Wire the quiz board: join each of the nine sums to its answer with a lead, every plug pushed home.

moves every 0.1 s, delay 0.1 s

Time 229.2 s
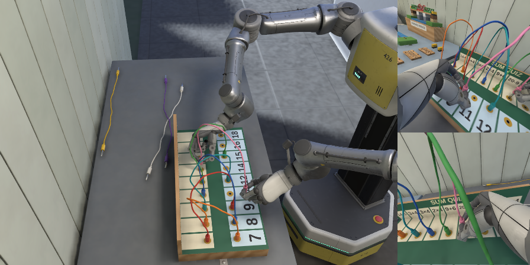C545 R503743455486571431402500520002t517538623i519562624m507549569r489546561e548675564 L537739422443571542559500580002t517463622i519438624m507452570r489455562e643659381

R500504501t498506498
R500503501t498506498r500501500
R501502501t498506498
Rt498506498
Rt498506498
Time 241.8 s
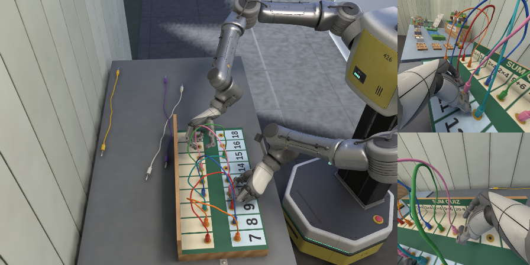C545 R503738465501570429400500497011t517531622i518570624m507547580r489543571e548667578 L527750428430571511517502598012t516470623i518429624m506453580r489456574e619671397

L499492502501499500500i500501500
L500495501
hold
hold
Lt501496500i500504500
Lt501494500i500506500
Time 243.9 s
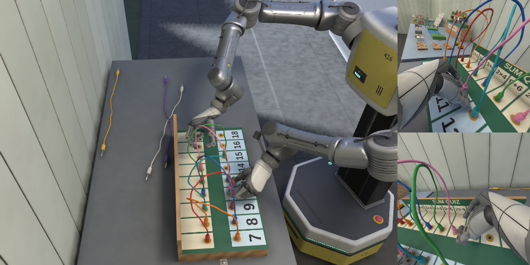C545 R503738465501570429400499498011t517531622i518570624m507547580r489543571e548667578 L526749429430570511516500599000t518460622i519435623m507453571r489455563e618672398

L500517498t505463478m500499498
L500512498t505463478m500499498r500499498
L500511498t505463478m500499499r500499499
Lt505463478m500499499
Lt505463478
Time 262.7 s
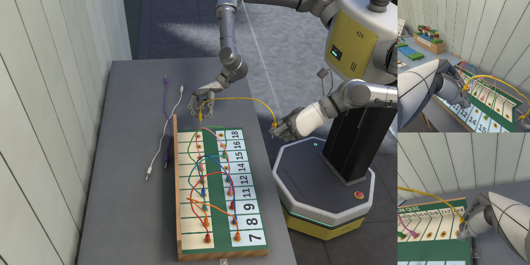C545 R502737504486571431402500520002t517538623i519563624m507548570r489545563e536662610 L555688439443571542560500580002t518462622i519437624m507452570r489455562e681641412

Rt500505498
Rt500505498
Rt500505498
R500497501t500505498 L501501502
R500493502t500505498 L501506501
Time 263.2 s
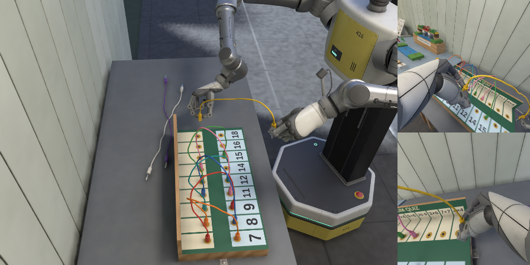C545 R502737504486571431402500520001t518538622i519563624m507548570r489545563e536662610 L555688439443571542560500580002t518462622i519437624m507452570r489454562e681641412

R500486502t500505499 L501513501
R500480502t499505499 L501521500
R498481503t499505499 L502529500
R495495505t500505498 L502537499
R494510502t500505498 L502542499i501505498
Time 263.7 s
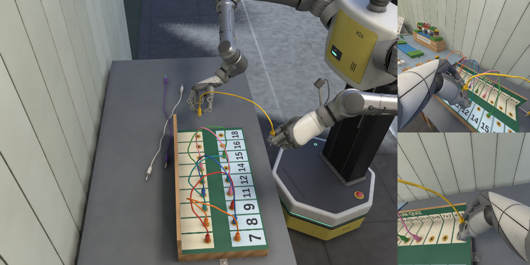C545 R501729505486570430402500520002t517538623i519563624m507548570r489545563e536658613 L556700439443571542560500580002t518462622i519437624m507452570r489455562e679644410

R497521491t500505498 L502544499t501494498i501506498
R501522478t499505498 L502545499t501493497i501507497m500500499r500499499e486515495
R503515467t499506498i501494497 L503546498t501492497i501508497e485518495
R504506463t499507498i501493497m500500499r500501499 L500544499t501491496i501509496e483519495
R505502462t499508497i501492496m500501499r500501498 L493541499t501490496m500500499r500500499
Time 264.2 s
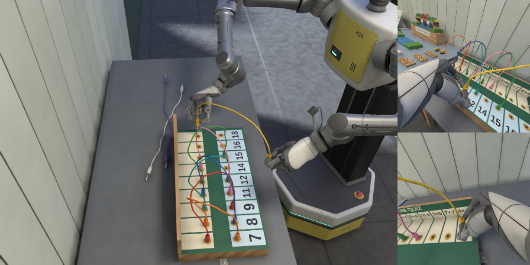C545 R500739494486571431402500520001t518538622i519563624m507548570r489545563e536666599 L556725437444571543560500580001t518462622i519438624m507452569r489454561e672653408

R504500463t500509497i502491496m500501498 L484533499
R503500466t500510496 L473520498
R503499471t500510496i502490495 L469509498
R503499477t500510496 L473503499
R503499483t500507498i501493497 L479500500
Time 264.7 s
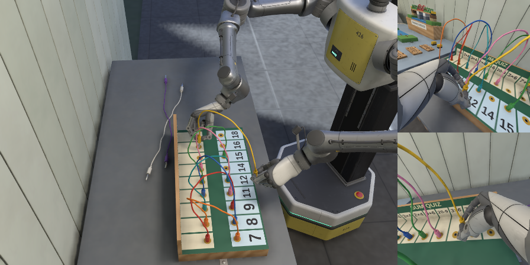C545 R501740475486571431402500520001t518538622i519562624m507549568r489546561e539670583 L544739436444571543560499580001t518462622i519438624m507452568r489454560e657662408

R503499488t499505499i500496499 L485498500t501491497i501507497e483501503
R502498492t499505498m500500501 L490498500t501494498i501504498e486500503
R501498496t499505498r500500501 L494498501t501495499i501503499e490501502
R501499498t499505498m500499502 L497499501m500500501r500500501e494502501
Rt499505498 L498499501m500500502r500500502e495501501
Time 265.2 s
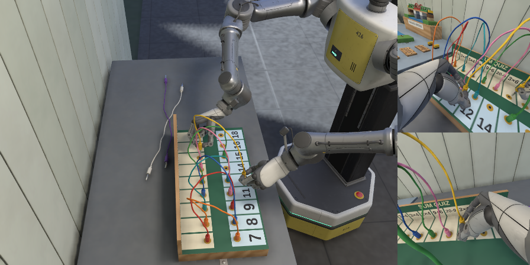C545 R502740469486571431402500520002t518538622i519563624m507549569r489546561e541671578 L537739436444571542560500580002t518462622i519437624m507452568r489454560e652662409

Rt499505498r500499501 Li500504498e495501501
Rt499505498i501495497
Rt499505498
Rt499505499
Rt499505498
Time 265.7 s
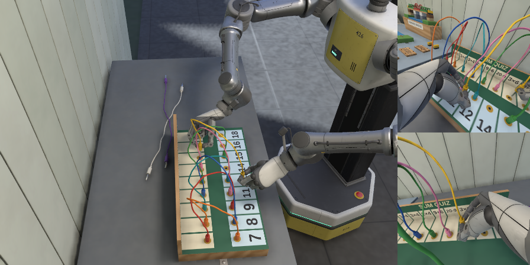C545 R502740469486571430402500520002t518537622i519563624m507548570r489545562e541671578 L537739436443571542560500580001t518462622i519437624m507452570r489454562e652662409

Rt499505498
Rt499505498
Rt499505498
Rt499505499
Rt499505499
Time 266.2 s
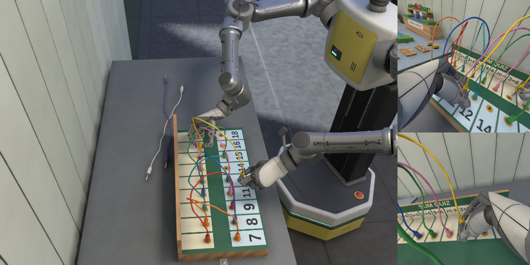C545 R502740469486571431402500520002t518537622i519563624m507548570r489545562e541671578 L537739436443571542560500580001t518462622i519437624m507452570r489454562e652662409

R500500501t499506498
R500502501t499506498i501495498r500501500
R500505501499500500500t499506498m500500499r500501499
R500506501499500499500t499506498
R500505501499500499500t499506498m500501499
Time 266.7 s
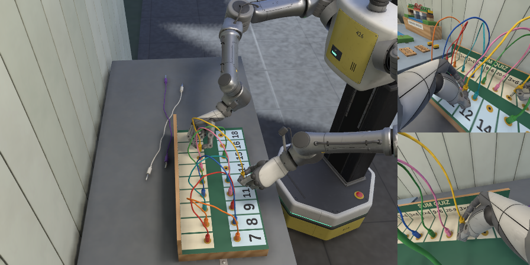C545 R502742468486570430402501520001t518538622i519563624m507548569r489546562e541672578 L537739436443571542560500580001t518462622i519437624m507452570r489454562e652662409

R501503501t499506498
R501503501t499506498
R501504501t499506498
R501504502t499506498
R501503502t499506498
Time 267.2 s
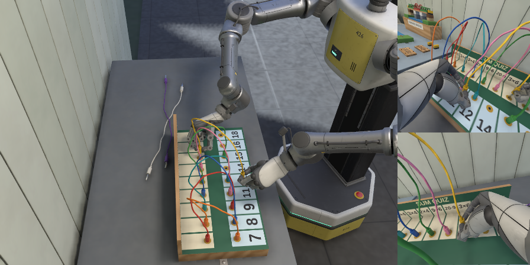C545 R502745468487570430402501520002t518538622i519563624m507549569r489546561e541674578 L537739436443571542560500580001t518462622i519437624m507452570r489454562e652662409

R501502502t499506498
R501502501t499506498
Rt499506498
Rt499506498
Rt499506498
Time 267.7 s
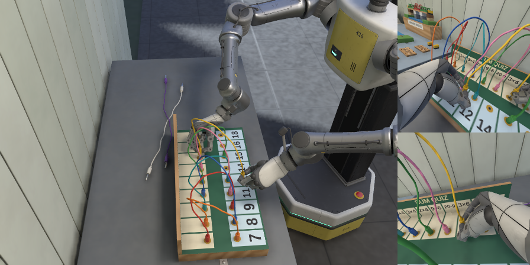C545 R502746468487570430402501520002t518538622i519563624m507549569r489546561e541675577 L537739436443571542560500580001t518462622i519437624m507452570r489454562e652662409

Rt499506498
Rt499506498
Rt499508497i501493497
R500501501t500510497i502491496
R500503501t500510497m500500499r500500499
R500503502t499510497
R500503502t499511496i501490495
